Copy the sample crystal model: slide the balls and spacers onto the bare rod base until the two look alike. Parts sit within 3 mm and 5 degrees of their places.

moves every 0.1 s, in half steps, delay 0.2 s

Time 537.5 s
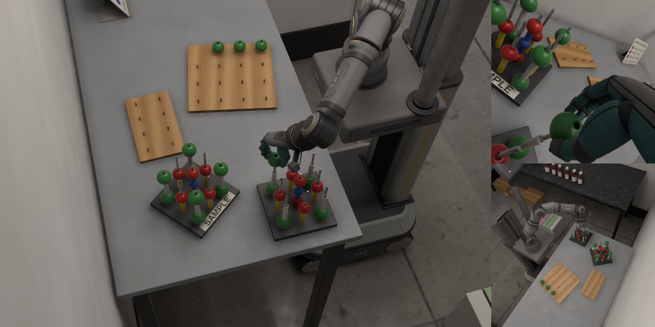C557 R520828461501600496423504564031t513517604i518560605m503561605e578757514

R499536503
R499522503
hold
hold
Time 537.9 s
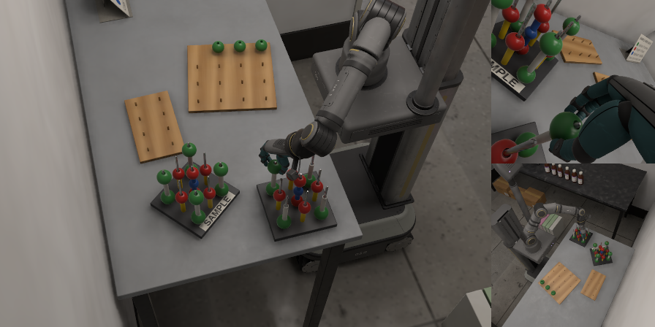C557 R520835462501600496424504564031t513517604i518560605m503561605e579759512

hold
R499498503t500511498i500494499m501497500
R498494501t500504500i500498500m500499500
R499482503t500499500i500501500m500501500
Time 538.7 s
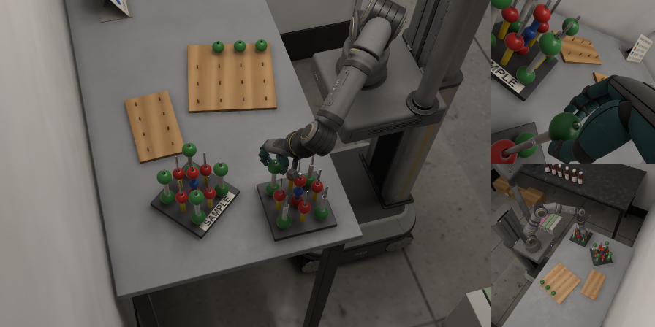C557 R519830463501600495423504564035t513515604i518562605m503563605e579757514

R485472609500516500500
R482494625500526500500i500502500
R482508631502532499500t500498500i499503500m500502500
R481516632502538499500t500497500i499504500m501503500
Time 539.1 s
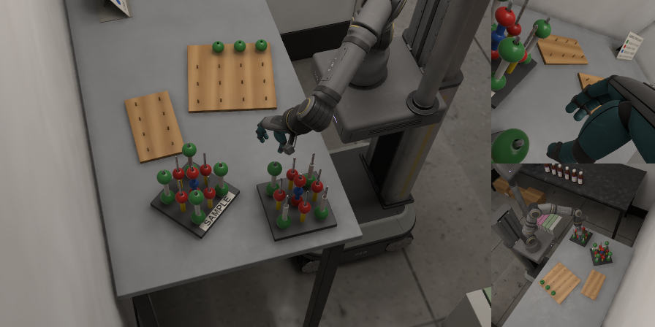C557 R517825481500600495430504571041t512512604i518566605m503566605e580750525

R481522632502540499500
R482526629502542499500i500502500
R482528629504542499500m500501500
R483530627504544499500
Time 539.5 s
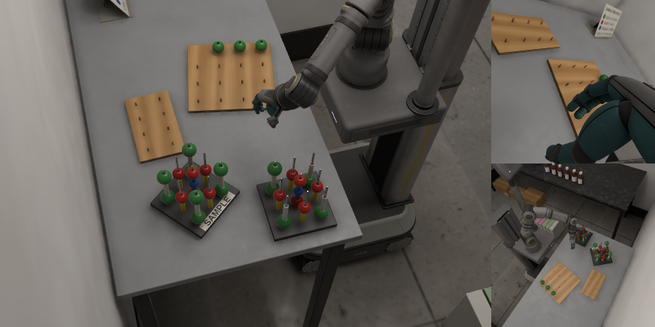C557 R514829503499600495449504586047t512510604i517569605m504569605e579746534

R483532627504544499500
R483534627502546499500
R481534628502546499500
R482534625502546499500
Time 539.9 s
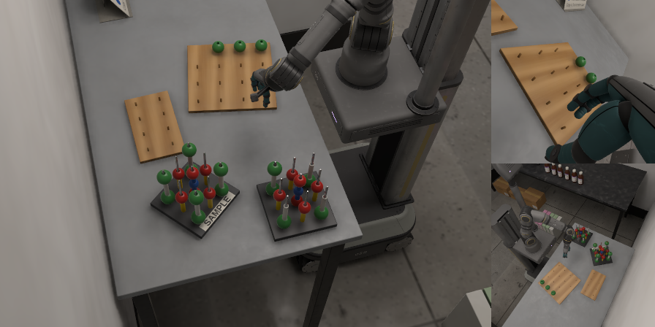C557 R512834522499600497469503595047t512509604i518569605m504569605e577746539

R482534625504546499500
R482534625504544499500e472510477
R483536627502544499500
R481534628502542499500
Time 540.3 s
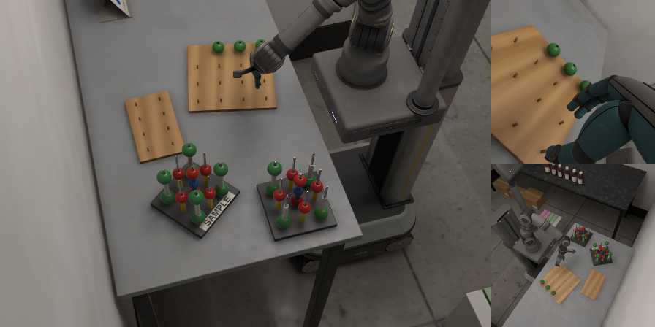C557 R509840543499600498496502600047t512509604i518569605m504569605e573746538

R481534628502542499500
R481532628502542499500
R482532625502540499500
R485528615502534499500
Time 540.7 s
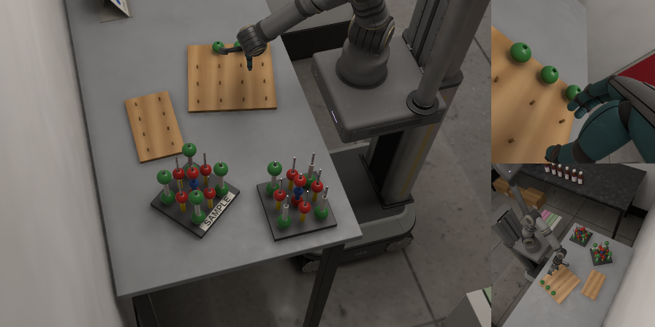C557 R505847568500600499524501597047t512509604i518569605m504569605e564750533

R486522602502528499500
R488516580500520500500
R490510557501514502500
R495506532
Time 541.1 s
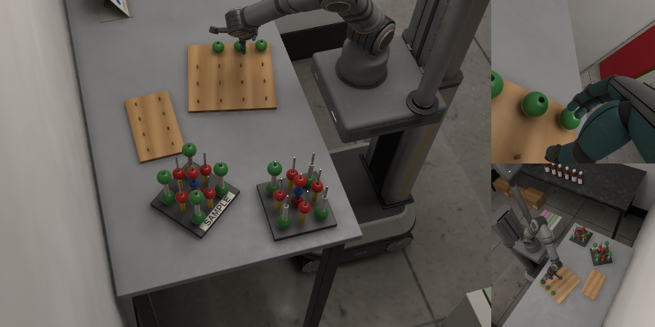C557 R503851584501600499540500592047t512509604i518569605m504569605e553756533

R497502514
R500500504
hold
hold
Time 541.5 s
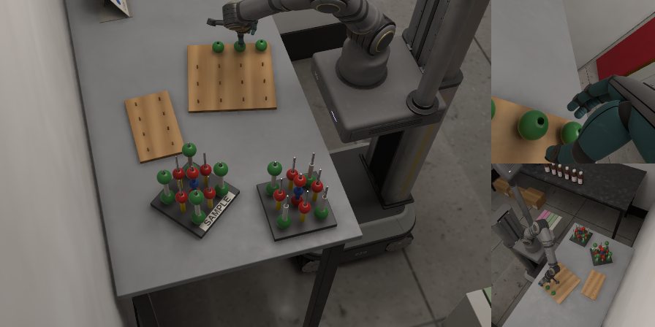C557 R503851587500600500542500591047t512509604i518569605m504569605e550757534

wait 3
R500500500
hold
hold
R494508502
R489518504
R481530507
R478536509
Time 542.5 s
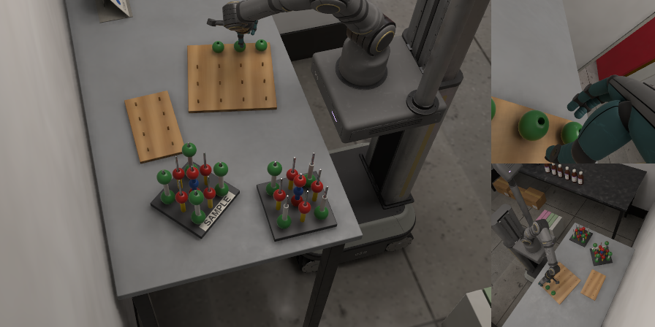C557 R502852587500600500542500591047t512509604i518569605m504569605e549758533

R480538510
R484536508t500501500
R488528507t500505500i500497500m500499500
R491522504500500500500t500503500i500498500m500498500
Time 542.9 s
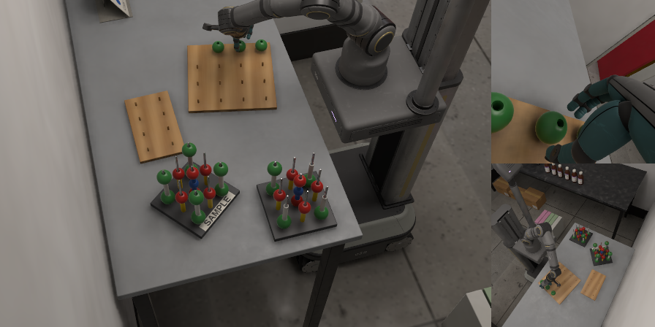C557 R499859589500600500542500591047t512510604i518569605m504569605e544763533

R494514502t500505500i500495500m500495500
Rt500504500i500495500
Rt500504500m500496500
Rt500504500i500496500m500496500
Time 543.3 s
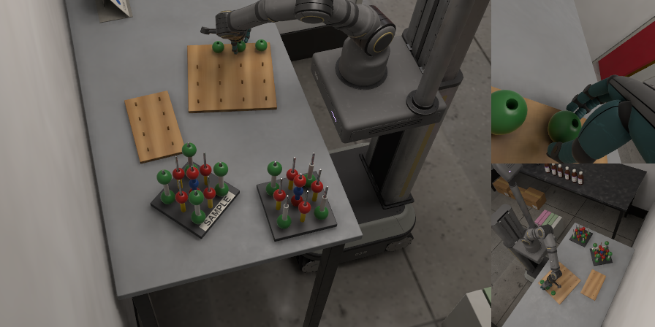C557 R498862589500600500542500591036t513515605i518564605m504564605e541765533

Rt500504500i500496500m500496500
Rt500499500i500501500m500496500
Rt500503499i500499500m499500500
R500498500t501508498i500496499m500499499
R500486500t501513498i500492499m500498499
R501468497t501509498i500494499
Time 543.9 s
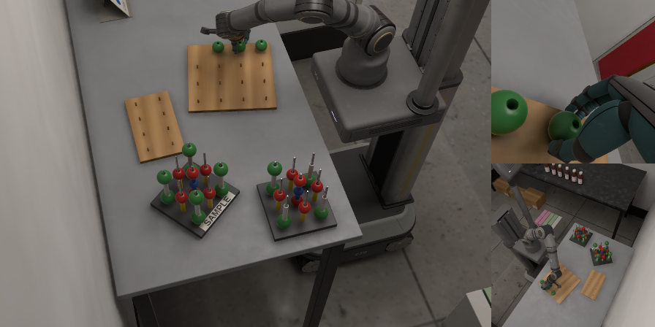C557 R498862589500600500542500591034t513516604i518563605m503562605e541765533

R507448484500496500500t500509499i500494499m500497500
R513438463500490500500t500508499
R527436432500482500500
R537440406500476500500t501510498i499493499m500496499
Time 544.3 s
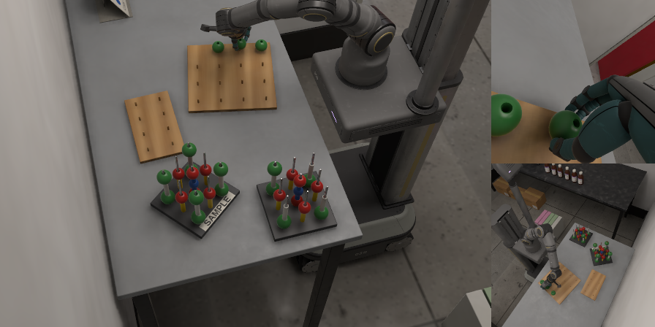C557 R499855587500600500540500592032t513518604i518562605m503562605e547760533

R543446389499472498500t501512498i499492499
R545450384499470498500t501513497m501495498
R546454381499468498500
R546456381499468498500i500492498
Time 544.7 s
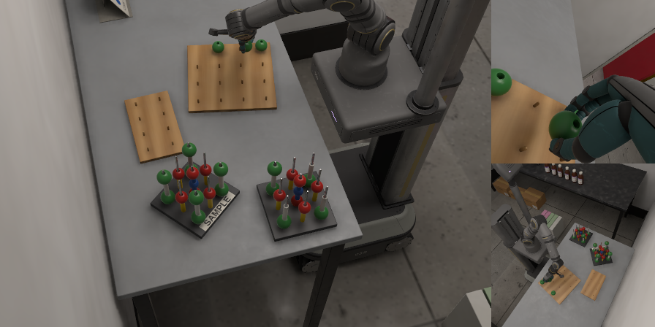C557 R505845569499600500525500597032t513518604i517562605m503562605e563750533

R545460379499466498500m500496499
R546460377500466500500
R546462377500464500500
R546462377500464500500
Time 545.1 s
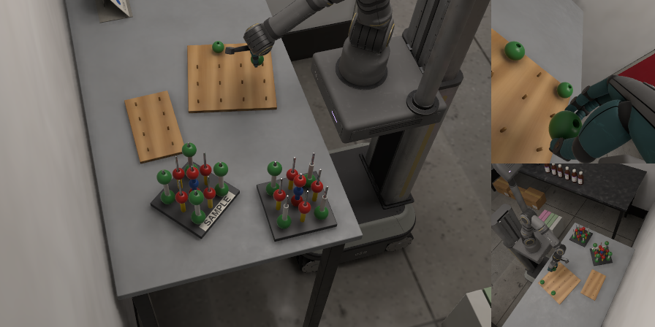C557 R513838549500600500506500600032t513518604i518562605m503562605e575745542

R546464377499464498500
R546466377499464498500
R546468377499464498500
R548468376499464498500
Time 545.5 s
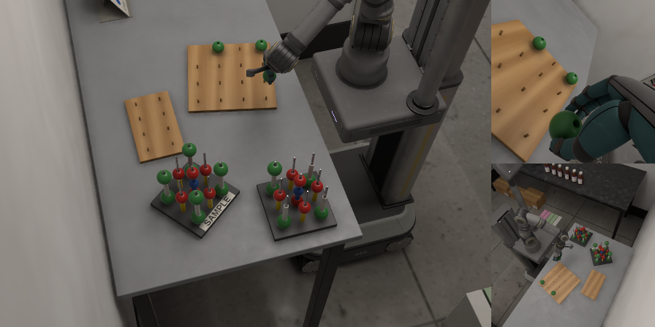C557 R521832528499600500484500599032t513518604i518562605m503562605e579744546

R548470374499464498500
R548472374499464498500
R546474375500466500500
R548476376500466500500
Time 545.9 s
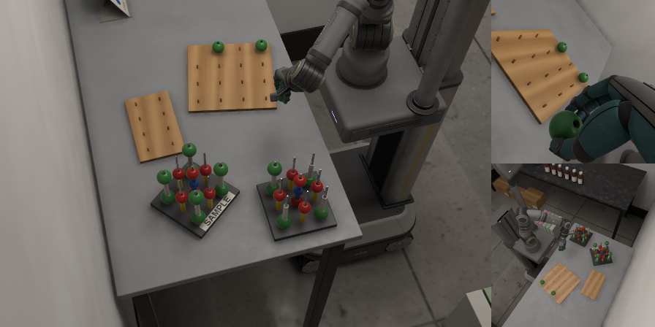C557 R529826506500600500464500593032t513518604i518562605m503562605e581744541

R548478376500468500500
R546482377499468498500
R544486386497472499500
R538490399497476499500
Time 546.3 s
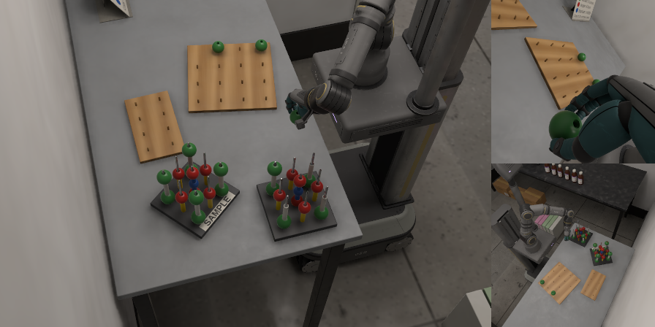C557 R537823487500600501448499586032t513518604i518562605m503562605e583747531

R530494422497482499500
R521496444500488500500e514520464
R509498469
hold
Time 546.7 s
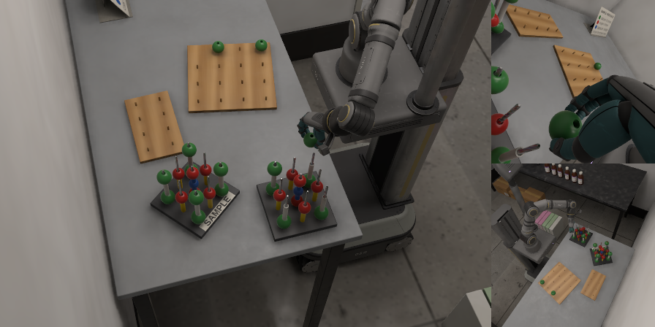C557 R544821470500600500437500577032t513518604i518562605m503562605e585751522

R499498498497498499500
hold
hold
hold
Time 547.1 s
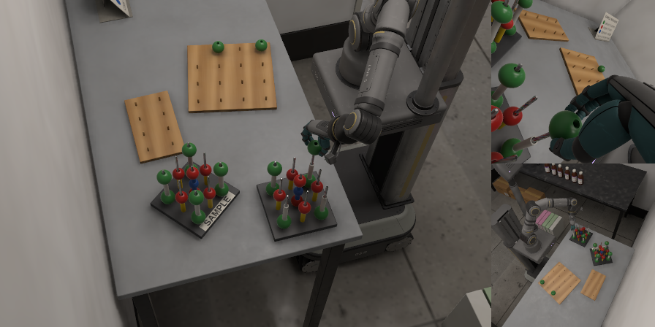C557 R544821468500600500436500577032t513518604i518562605m503562605e586752521

R498502501497502499500
R497504503497502497500
R497510503
R497516503
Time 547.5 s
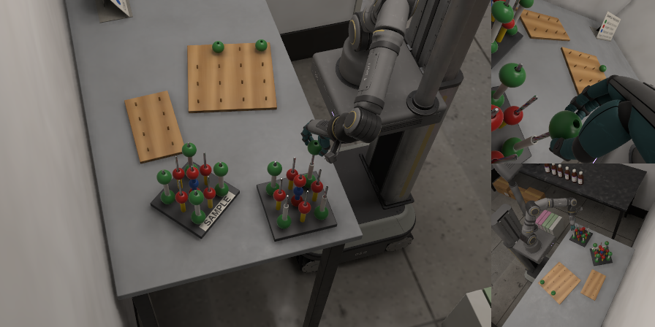C557 R544822468501600499436502577032t513518604i518562605m503562605e586752521

R499524503
R499530503
R499542503
R499552503
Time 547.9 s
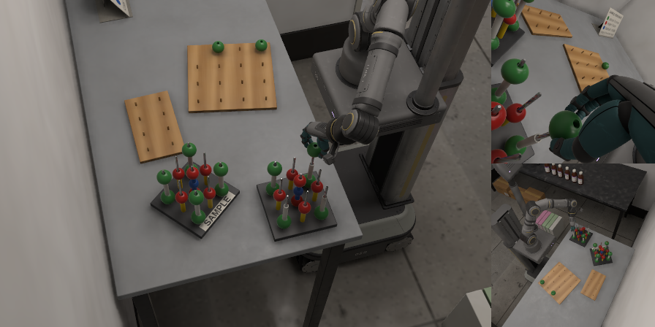C557 R544826468501600499436502577032t513518604i518562605m503562605e586752521

R499554503
R499546503
R498528501
hold
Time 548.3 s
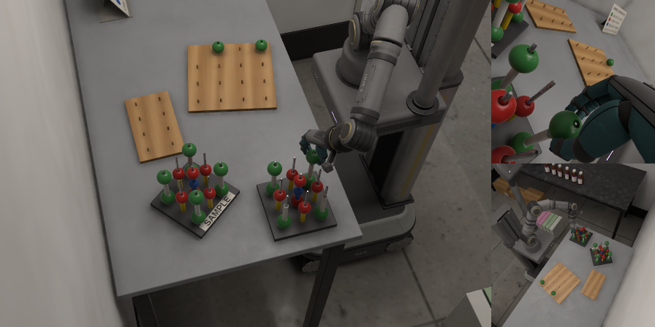C557 R544835468501600499436502577032t513518604i518562605m503562605e586754518

hold
hold
hold
hold
hold
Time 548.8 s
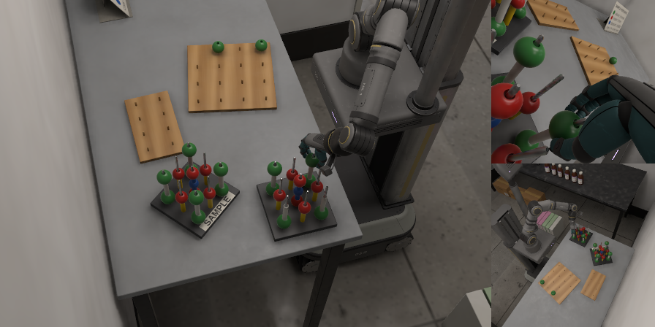C557 R544836468501600498436502577032t513518604i518562605m503562605e586754517

R497498503
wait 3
R499498503t501510498i499494499m501497499
R499494503t500503500i500498500m500499500
R499480503t500499500i500501500m500501500
R498462505500504500500t500499500i500501500m500501500
R493442522500510500500t500499500i500502500m500502500
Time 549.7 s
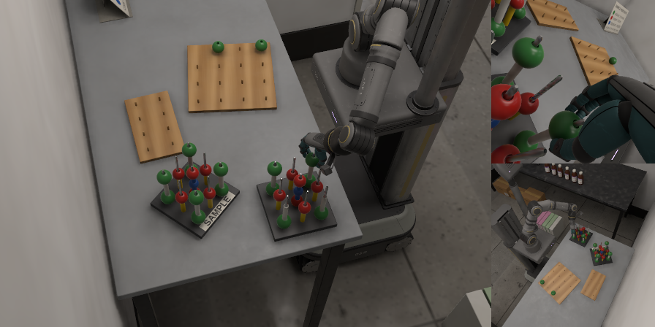C557 R544835468501600498436502577034t512516605i518562605m503562605e586754518

R488430546500518500500t500498500i500503500m500503500
R480440581500526500500t500497500
R474462611500534500500m500502500
R471490629502538499500i500501500m500502500
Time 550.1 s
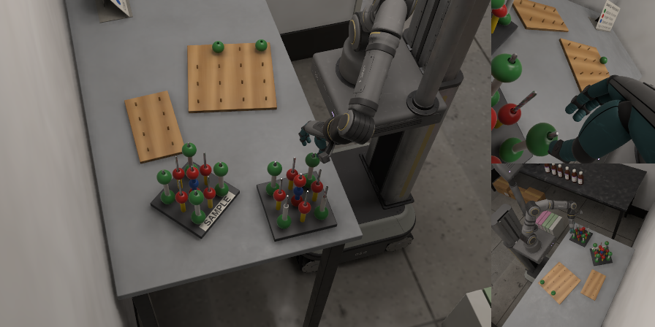C557 R543824474501600498443502582038t512514605i518565605m503565605e585750525

R469508636502540499500t500498500i500502500m500502500
R469522636502540499500t500496500i500504500m500503500
R469528636502542499500i500503500
R469534636503544501500
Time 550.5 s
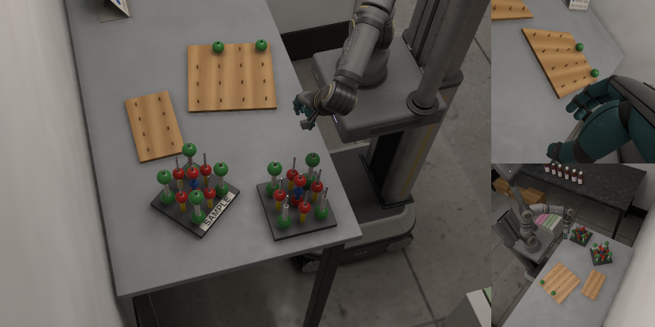C557 R538824496501600498463502593043t512512605i518567605m503567605e582745538

R471536636503544501500
R471538634502544499500
R470540632502544499500
R470542632502546499500
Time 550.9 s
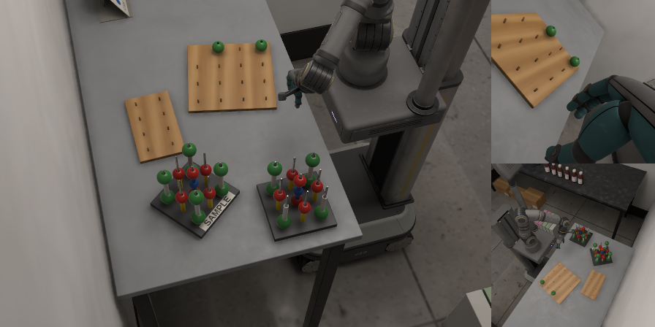C557 R533830519500600498488502599047t512509605i518569605m503569605e580744548

R472542631502544499500
R472542631502544499500
R472542631503544501500
R472542631503542501500
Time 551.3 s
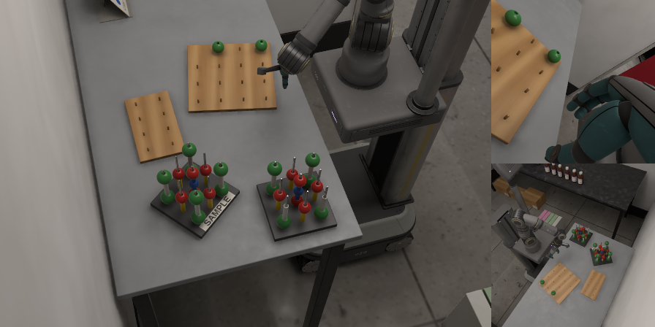C557 R528838544500600499517501598047t512509605i518569605m503569605e579744551

R472542631503542501500e464510447
R470542632502540499500
R469538630503536501500
R471534623503532501500
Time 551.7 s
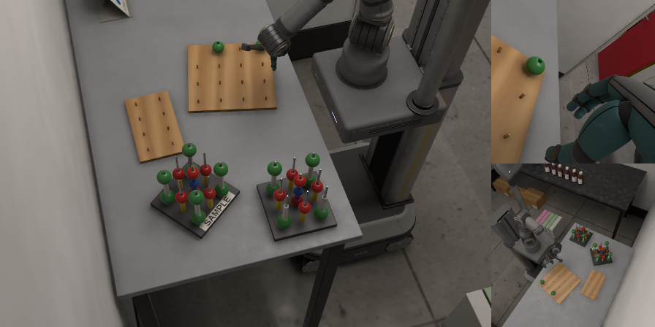C557 R523846566501600499541501591047t512509605i518569605m503569605e574745544

R474528611503528501500
R478522588501522502500
R484514564501514502500
R490508536
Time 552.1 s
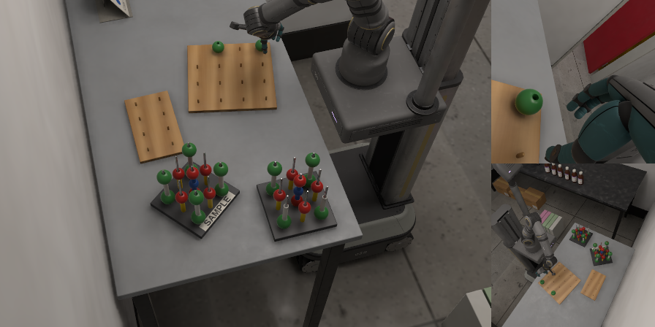C557 R520851584500600500555500583047t512509605i518569605m503569605e561751536

R496502517
hold
hold
R498500501
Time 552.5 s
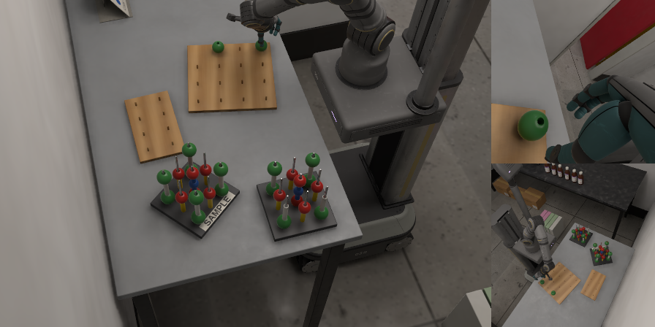C557 R519851587500600500557500582047t512509605i518569605m503569605e557752536

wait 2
R493508505
R488516507
R483528511
R481536512
R481538512
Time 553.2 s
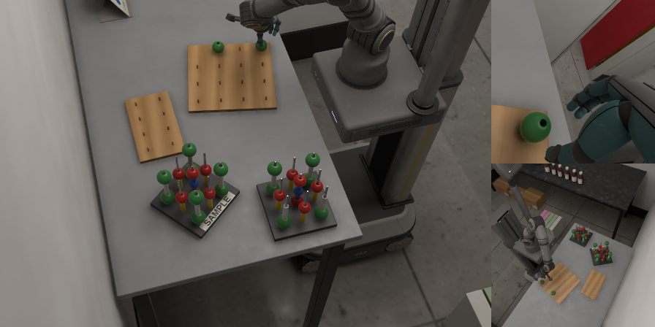C557 R518853588500600500557500582047t512509605i518569605m503569605e554754535

R485536510t500501500
R488528507t501506500i500497500m500499500
R493522505t500503500i500498500m500498500
R497514503t500505500i500495500m500495500
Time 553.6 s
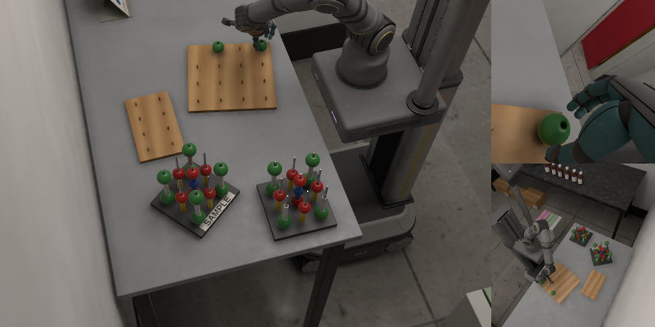C557 R515860590500600500557500582046t512510605i518569605m503569605e548759534

R498508501t500504500i500495500
Rt500504500i500495500m500495500
Rt500504500i500495500m500496500
Rt500504500i499500500m500496500
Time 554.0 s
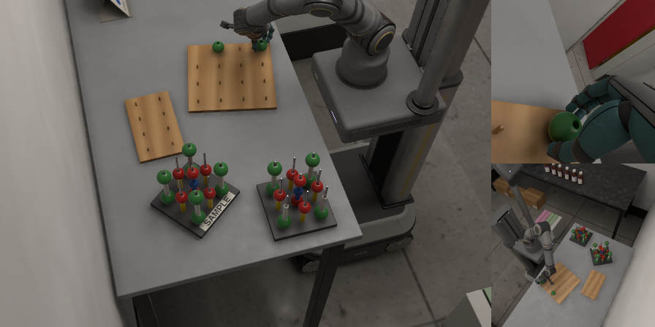C557 R514862590500600500557500582036t513515605i518563605m503564605e547760533

Rt500499500i500501500m500495500
Rt500505499i500497500m500499500
R498498501t501510498i500493499m500498499
R498486501t501511498
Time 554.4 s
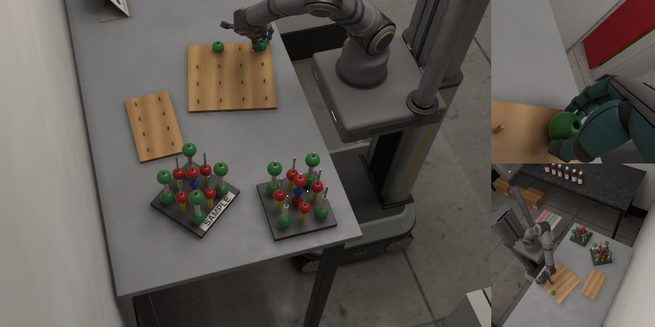C557 R514862590500600500557500582035t513515605i518563605m503562605e547760533

R499468498
R504450483500496500500i500494499m500496499
R510438460500490500500
R517436429500480500500
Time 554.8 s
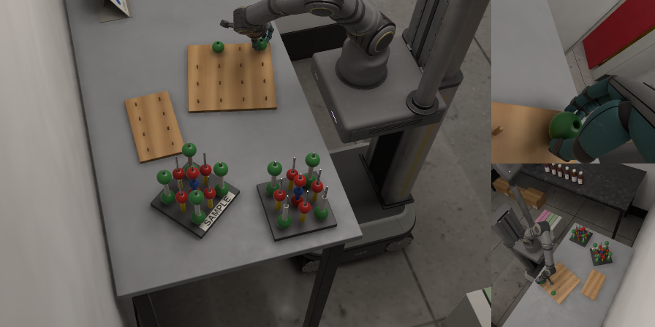C557 R514857590500600500556500583032t513517604i518562605m503562605e550757534

R525438404499474498500t500511498i499493499
R529444388499470498500t500513497i499492498m500496499
R531446381499468498500t500514497i499491498m500495499
R530450379500464500500t501514497
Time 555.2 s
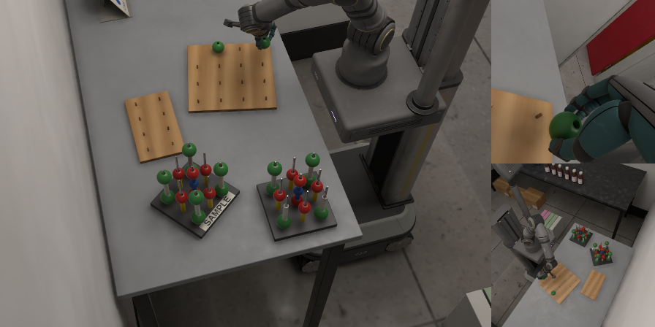C557 R518847575499600500545500589032t513517604i518561605m503562605e566748537

R531452376500464500500m501495499
R531454376501462497500
R530456374501462497500
R530458374499460498500
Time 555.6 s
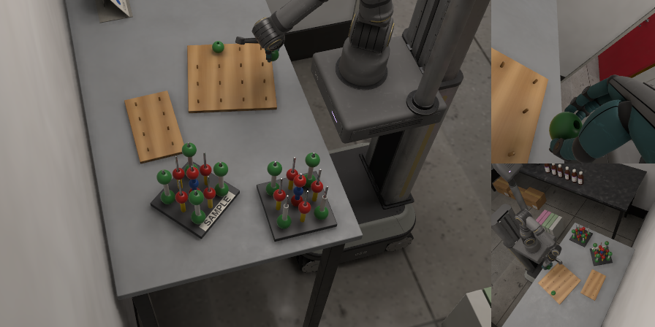C557 R523838554499600500525500597032t513517604i518561605m503562605e578744550

R530460374499460498500
R532460374499460498500
R532462372499460498500
R531462370499460498500
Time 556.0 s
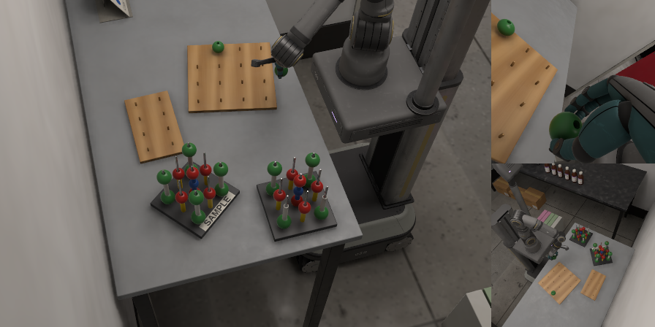C557 R528832536500600500505500600032t513517604i518561605m504562605e580743552

R531464370499458498500
R531468370497458499500
R532470372498458501500
R533472371498460501500
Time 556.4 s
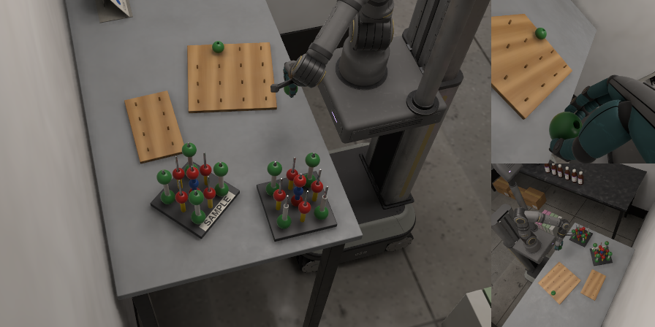C557 R533826514500600501481499598032t513517604i518561605m504562605e581744544

R533472371500460500500
R533476371499462498500
R532478372499462498500e523526427
R531482370497462499500
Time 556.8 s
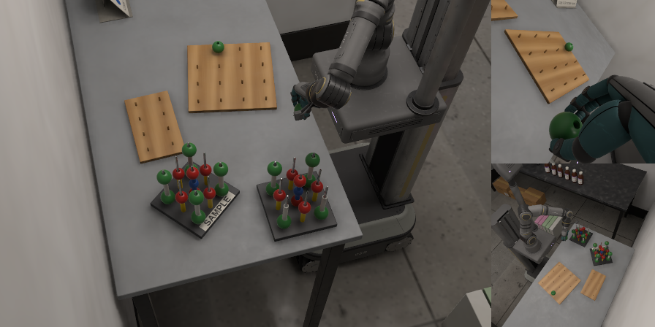C557 R539820489500600501456499590032t513517604i518561605m504562605e583746533

R531486370498462501500
R531492370498464501500
R530498373498466501500
R527506382497470499500
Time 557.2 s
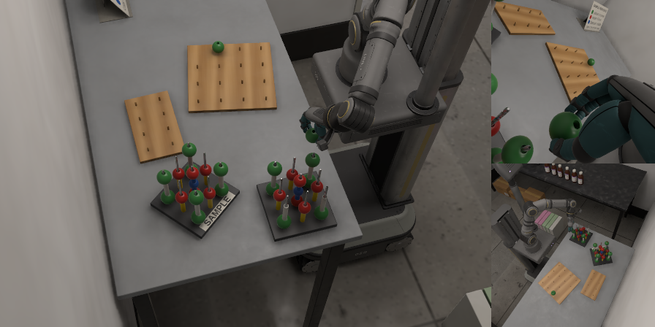C557 R544818469500600501439499579032t513517604i518561605m504562605e587752520

R524514396497474499500
R516516421497482499500
R511516444498486501500
R504510471
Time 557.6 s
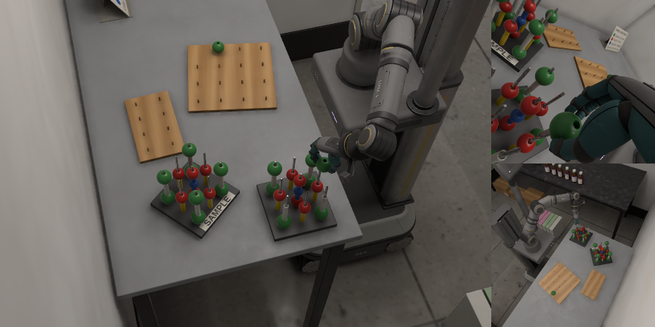C557 R549819449500600500426500568032t513517604i518561605m504562605e588762508

hold
hold
hold
R498502501
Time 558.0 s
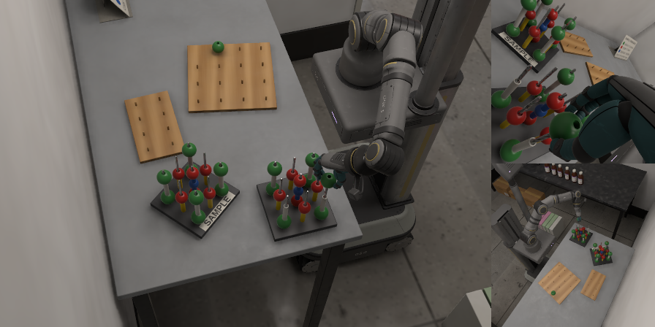C557 R551821444500600500423500564032t513517604i518561605m504562605e588764505

R498504501497500499500
R498510501
R498516501
R498524501
